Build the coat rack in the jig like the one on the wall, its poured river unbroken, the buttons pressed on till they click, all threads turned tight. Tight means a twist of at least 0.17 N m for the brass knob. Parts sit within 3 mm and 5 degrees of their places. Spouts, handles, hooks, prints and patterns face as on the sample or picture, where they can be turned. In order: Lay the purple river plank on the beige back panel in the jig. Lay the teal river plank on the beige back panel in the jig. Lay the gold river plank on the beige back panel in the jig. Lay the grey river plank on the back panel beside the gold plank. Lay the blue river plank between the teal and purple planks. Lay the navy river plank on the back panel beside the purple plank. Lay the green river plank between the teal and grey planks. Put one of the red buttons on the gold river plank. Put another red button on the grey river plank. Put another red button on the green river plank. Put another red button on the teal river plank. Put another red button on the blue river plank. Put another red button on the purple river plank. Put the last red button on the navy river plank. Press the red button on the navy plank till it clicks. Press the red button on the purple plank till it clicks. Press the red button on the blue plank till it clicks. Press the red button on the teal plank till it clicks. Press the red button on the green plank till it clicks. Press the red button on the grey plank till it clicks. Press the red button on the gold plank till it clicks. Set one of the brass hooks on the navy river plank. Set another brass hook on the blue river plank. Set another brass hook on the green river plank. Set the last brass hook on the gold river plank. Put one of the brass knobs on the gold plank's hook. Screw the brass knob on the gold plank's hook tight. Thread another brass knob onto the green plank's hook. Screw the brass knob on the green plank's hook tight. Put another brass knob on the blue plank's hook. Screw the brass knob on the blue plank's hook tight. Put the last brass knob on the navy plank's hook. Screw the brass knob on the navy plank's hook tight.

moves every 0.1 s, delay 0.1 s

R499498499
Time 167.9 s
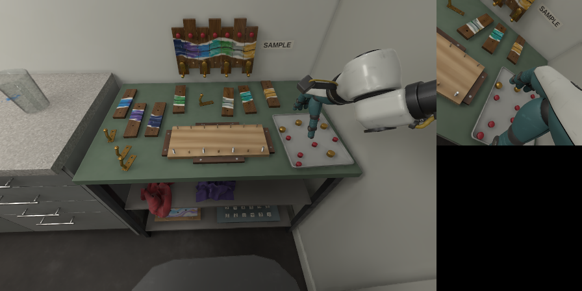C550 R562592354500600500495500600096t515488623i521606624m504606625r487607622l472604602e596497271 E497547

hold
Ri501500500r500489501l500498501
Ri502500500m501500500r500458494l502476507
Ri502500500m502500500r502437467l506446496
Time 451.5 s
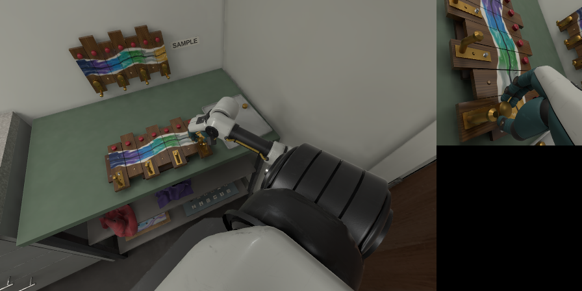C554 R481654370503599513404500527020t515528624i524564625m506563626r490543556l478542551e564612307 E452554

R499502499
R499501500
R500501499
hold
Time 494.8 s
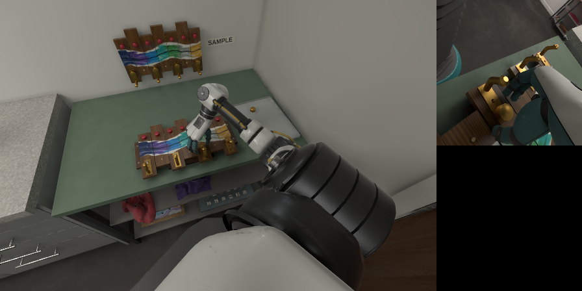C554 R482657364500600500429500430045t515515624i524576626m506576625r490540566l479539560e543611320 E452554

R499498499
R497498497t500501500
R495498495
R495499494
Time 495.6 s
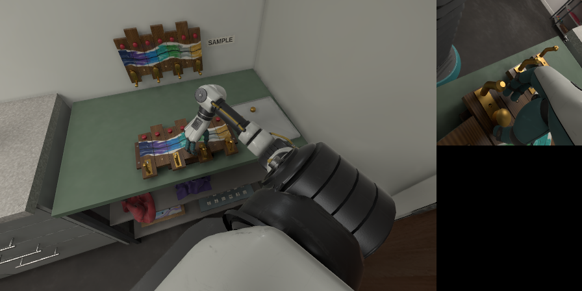C554 R480657362500600500429500430048t514513625i524576626m506576625r490540566l479539560e542612319 E452554

R500498491t501509499
R500499491t502512499
R498499491t502514499
R496498491t502516499
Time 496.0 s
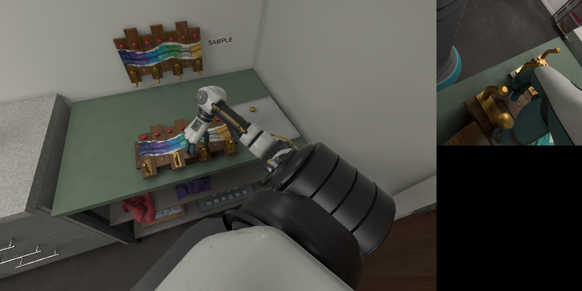C554 R480657360501600500429500430051t514509625i524576626m506576625r490540566l479539560e544613318 E452554

R494498492t501517499
R493499493t500516498
R491498494t498517498
R490498496t495516498
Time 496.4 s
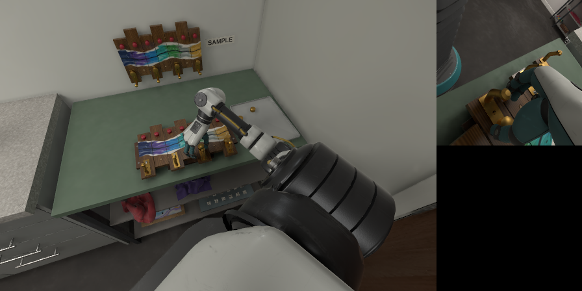C554 R479658358501600500429500430047t520514625i524576626m506576625r490540566l479539560e544614317 E452554

R490498499t492512498
R491499502t490505499
R492499504t490499499
R495499505t492494500
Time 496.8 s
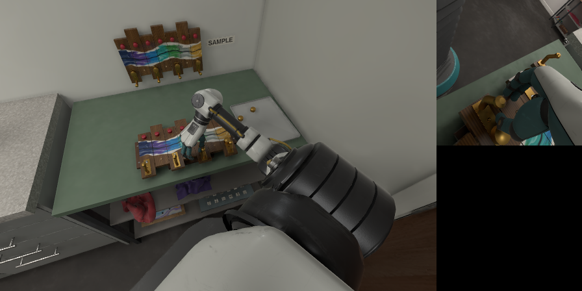C554 R476657358500600499429500430029t517532622i524576626m506576625r490540566l479539560e540615317 E452554

R497499506t494490501
R499499506t496488502
R500499506t498486502
R502500506t500485502
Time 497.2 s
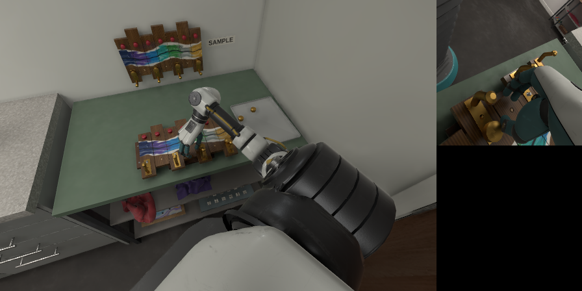C554 R475657360500600500429500429032t510529622i524576626m506576625r490540566l479539560e538615318 E452554

R504500505t503485502
R506499504t505486502
R507499503t507489502
R507499501t508494501
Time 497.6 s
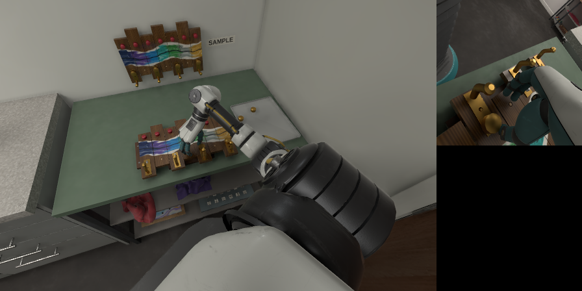C554 R476657362500600500429500429047t509514624i524576626m506576625r490540566l479539560e538614319 E452554

R506499499t507499501
R505498498t504502500
R505498497t503504500
R505498496t501505500
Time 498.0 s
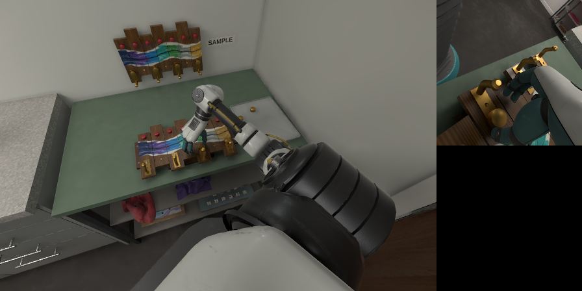C554 R478658362500600500429500429051t516510625i524576626m506576625r490540566l479539560e540613319 E452554

R504498495t501506500
R503498494t500506499
R501499492t500507499
R499499492t501508499
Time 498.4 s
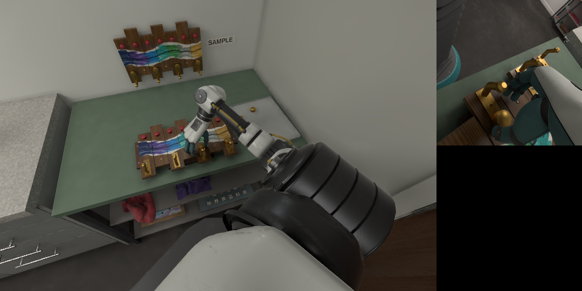C554 R480658361500600500429500430048t516513625i524576626m506576625r490540566l479539560e544613318 E452554

R497498492t501509499
R496498493t500510499
R494498493t499511499
R492498494t497512499
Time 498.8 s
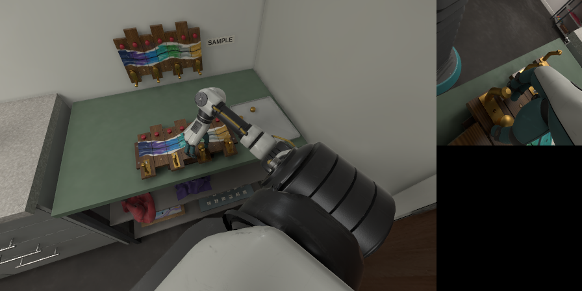C554 R480658358501600500429500430048t518512625i524576626m506576625r490540566l479539560e544613317 E452554

R491498496t496513499
R490498498t493513498
R489498501t491511498
R489498503t488509498
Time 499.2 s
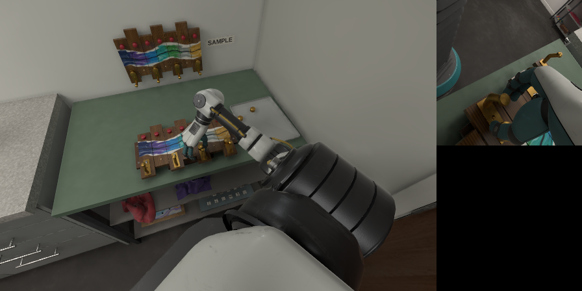C554 R478658357501600499429500430040t523521624i524576626m506576625r490540566l479539560e541615317 E452554

R491498506t487502499
R494498506t490498500
R497499507t493494501
R500499506t497491502
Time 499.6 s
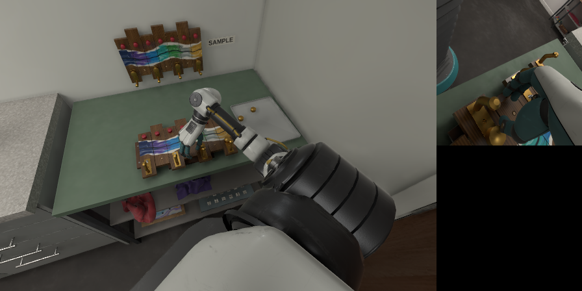C554 R475657359500600499429500430032t511529622i524576626m506576625r490540566l479539560e539615317 E452554

R501499506t499489502
R503499505t502488502
R504499504t504486502
R506499504t506486502
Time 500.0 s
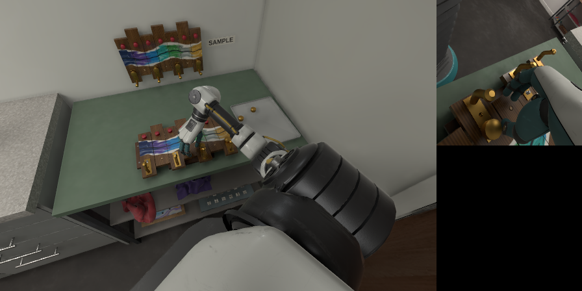C554 R475657361500600499429499429035t507525623i524576626m506576625r490540566l479539560e538614319 E452554

R508499503t508486502
R509499501t510489501
R508499498t512494501
R506499496t510499500
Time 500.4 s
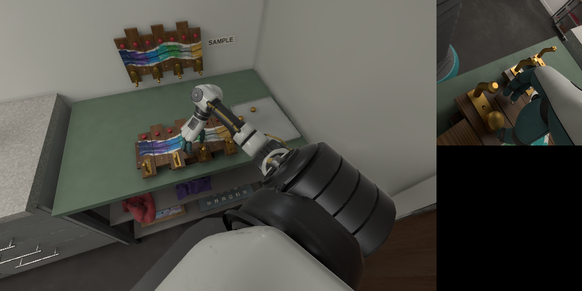C554 R478657363500600500429500429051t512510625i524576626m506576625r490540566l479539560e540613319 E452554

R505498495t506504500
R504498495t503506500
R502498494t501507500
R501499493t499507500
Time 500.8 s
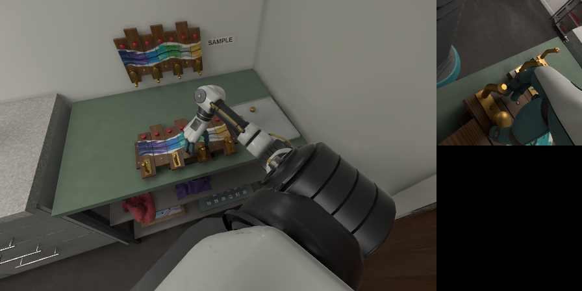C554 R480657362500600500429500429050t519511625i524576626m506576625r490540566l479539560e542613319 E452554

R500499493t499508500
R499498493t498509499
R497498493t497509499
R495499494t497510499
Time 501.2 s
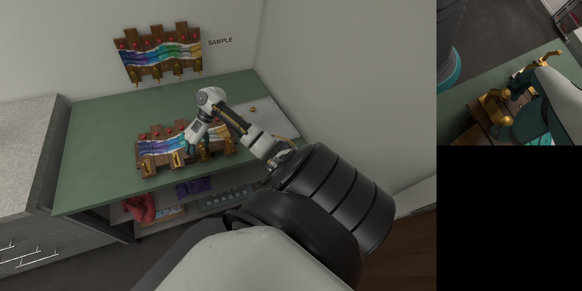C554 R480657359500600500429500430047t519513625i524576626m506576625r490540566l479539560e544613317 E452554

R493498495t496509499
R492498496t495510499
R490498497t494511499
R490498499t492511498
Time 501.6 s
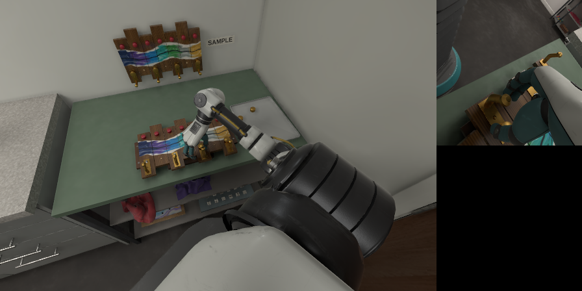C554 R479658358501600499429500430046t520514625i524576626m506576625r490540566l479539560e543614317 E452554

R490498501t490511498
R489498503t489511498
R499499500500500500500t487511498
Rt484511498
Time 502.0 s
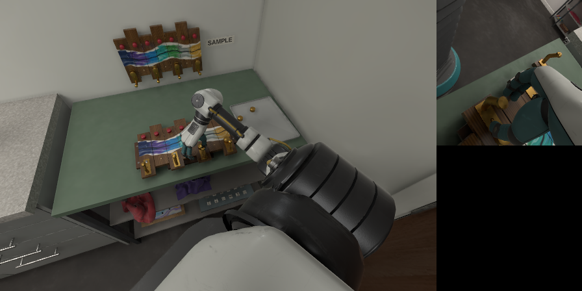C554 R477658358501600499428500430044t523517624i524576626m506576625r490540566l479539560e541615317 E452554

Rt485507498
Rt487503499
Rt488498499
Rt491493500
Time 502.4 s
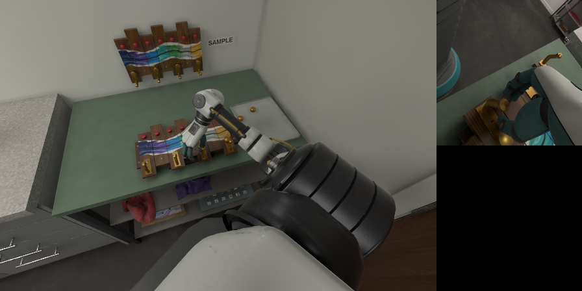C554 R478658357501600499428500430031t513530622i524576626m506576625r490540566l479539560e543614317 E452554

R498499501t492490501
R495499497501499500500t494487501
R491499494501499501500t495485502
R492499495501499501500t496486501
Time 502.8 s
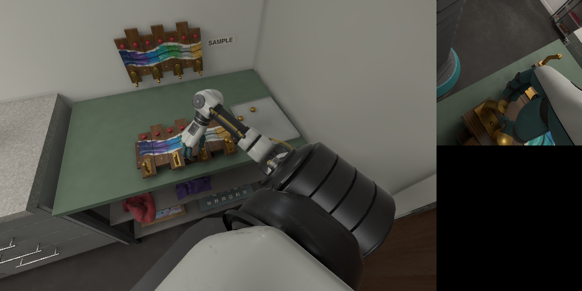C554 R477657356501600499429500430034t511527623i524576626m506576625r490540566l479539560e543615316 E452554

Rt498488501
Rt500491500
Rt501492500
Rt502493500
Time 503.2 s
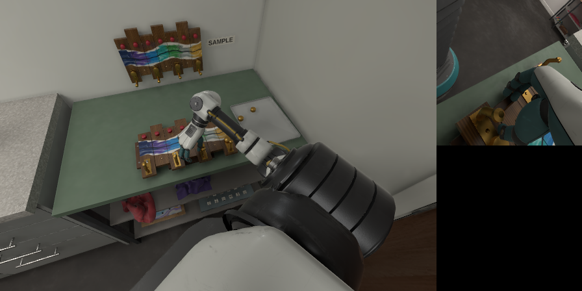C554 R475657355500600500429500429043t510517624i524576626m506576625r490540566l479539560e542616315 E452554

R502499502t502493501
R503499504t503493501
R503499506t503493501
R504499507t503491501
R505500508t503489501
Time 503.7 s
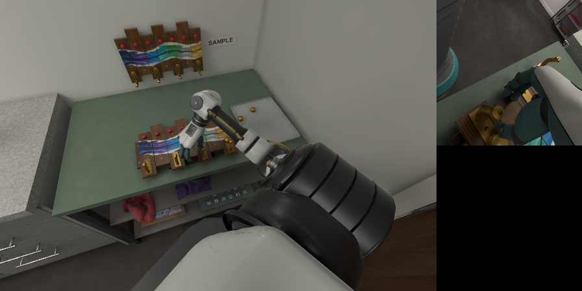C554 R476657356500600500429500429040t513520624i524576626m506576625r490540566l479539560e542616316 E452554

R503500508
R501500507t502484501
R499500507t500482500
R500500509t498480500
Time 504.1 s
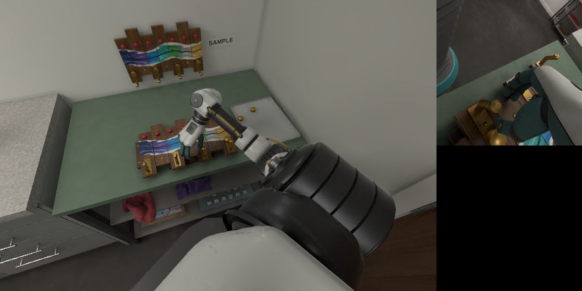C554 R476657358499600500429499429036t518525624i524576626m506576625r490540566l479539560e541615317 E452554

R501500510t496479500
R502500510t493476501
R504500511t490474501
R500499500500500500500t487471500
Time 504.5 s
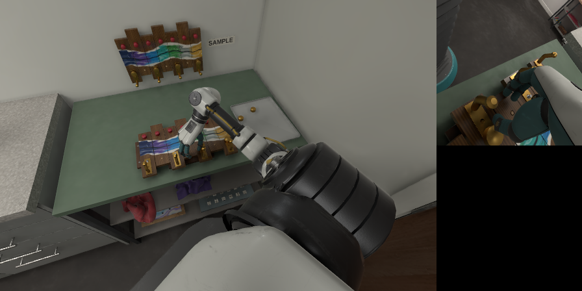C554 R475657360499600499429499430034t523527623i524576626m506576625r490540566l479539560e539615319 E452554

Rt485468500
R500500502t485469499
Rt485472498
Rt484472497
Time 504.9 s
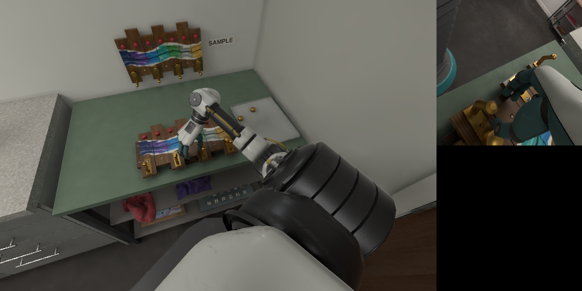C554 R474657358499600498428498430040t520521624i524576626m506576625r490540566l479539560e539615318 E452554

Rt483472497
Rt483472497
R502501507t483475497
R503500503502498499500t482477497
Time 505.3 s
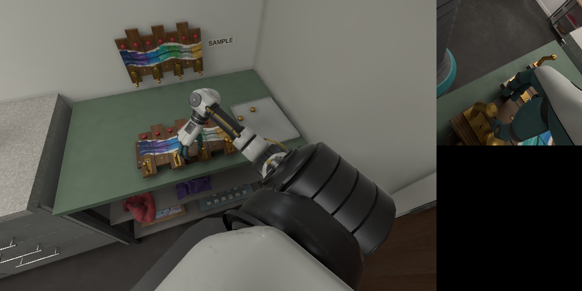C554 R474657358499600498428498430041t519519624i524576626m506576625r490540566l479539560e539615318 E452554

R504498499503498499500t482480497
R503492500t484482497
R505487506t488485497
R516489521501499499500t494489498
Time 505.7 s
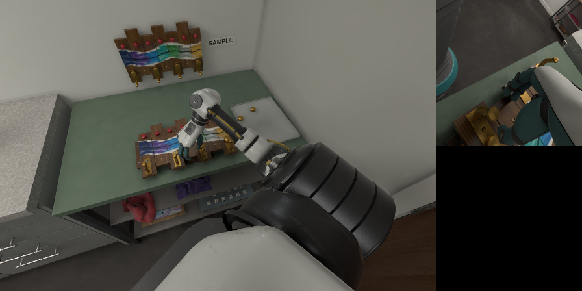C554 R476654357500600501429500429049t505512622i524576626m506576625r490540566l479539560e542615317 E452554

R527495532t501495499
R522502525t510509502
R510507511t511511503
R502508502499500501500
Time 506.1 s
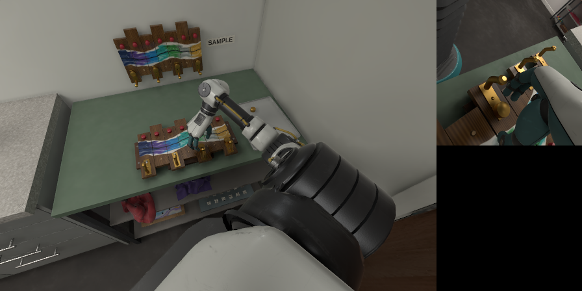C554 R483655366500600501430501429048t511513623i524576626m506576625r490540566l479539560e544610321 E452554

R500506501498500503500t504505501
R501503500
R501500500499500501500
hold
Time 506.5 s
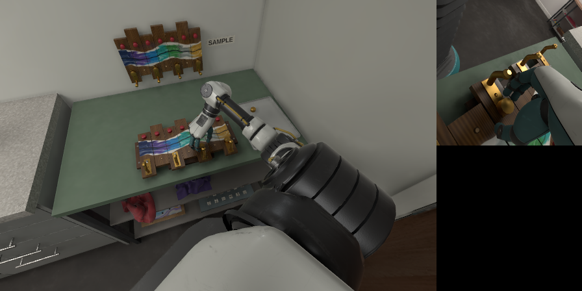C554 R484658366497600499430497429043t515517624i524576626m506576625r490540566l479539560e544610322 E452554

hold
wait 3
R500499498
hold
hold
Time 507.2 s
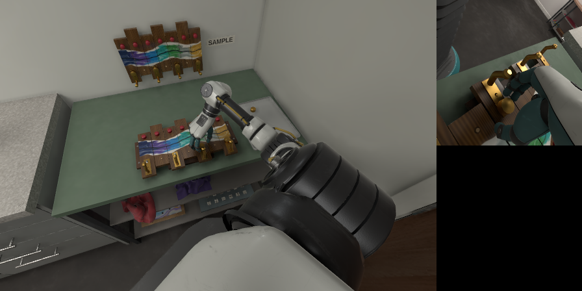C554 R484658366497600498430497429043t515518624i524576626m506576625r490540566l479539560e544610322 E452554

hold
R497498497t500511500i500487500m500488500
R494498495499501500500
R495498496t500511500i499487500m500488500
Rt500506500m500495500
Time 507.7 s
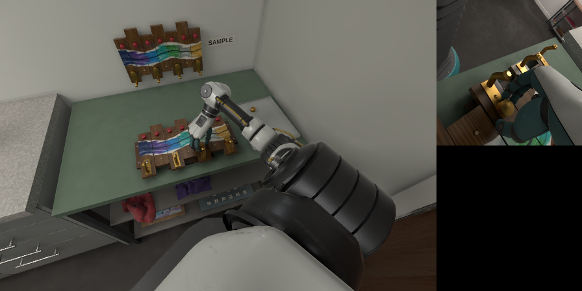C554 R482658365497600497429496430024t515527624i524565626m506566625r490540566l479539560e544610321 E452554

Rt500500499i500498499m500499499
Rt502517494i498490496m500492496r500501499l500500499
Rt504533486i497483493m499485492r500500497l500500497
Rt505542479i496477490m499479489l501500497
